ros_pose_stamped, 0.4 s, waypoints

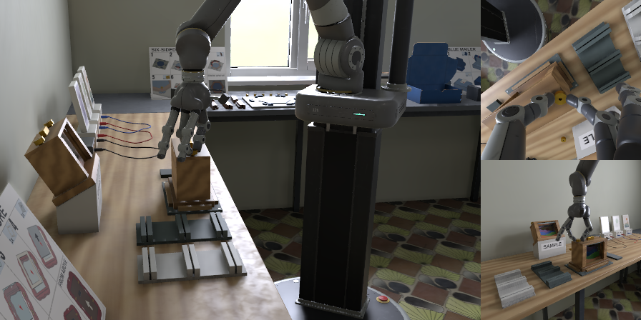R 413 -301 180, 2 0 -100, 100 -6 2, 19, tips 0 -23 175, 30 105 171, 0 19 178, -30 104 172. Base. Camera 1735 382 596, -88 -36 -29, -39 92 2
pose: {position: {x: 0.4125, y: -0.3006, z: 0.1804}, orientation: {x: 0.730, y: 0.684, z: 0.007, w: 0.007}}
gripper: {position: 0.0194}
thumb: {thumb_x: 0.0000, thumb_y: -0.0233, thumb_z: 0.1753}
index: {index_x: 0.0303, index_y: 0.1054, index_z: 0.1707}
middle: {middle_x: 0.0000, middle_y: 0.0194, middle_z: 0.1776}
ring: {ring_x: -0.0303, ring_y: 0.1044, ring_z: 0.1720}
base: {forward: 0.0000, left: 0.0000, turn_left: 0.000}

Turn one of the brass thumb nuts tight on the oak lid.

pose: {position: {x: 0.4115, y: -0.3020, z: 0.1803}, orientation: {x: 0.951, y: 0.310, z: 0.004, w: 0.009}}
gripper: {position: 0.0044}
thumb: {thumb_x: 0.0000, thumb_y: -0.0152, thumb_z: 0.1728}
index: {index_x: 0.0303, index_y: 0.0945, index_z: 0.1766}
middle: {middle_x: 0.0000, middle_y: 0.0064, middle_z: 0.1722}
ring: {ring_x: -0.0303, ring_y: 0.0981, ring_z: 0.1751}
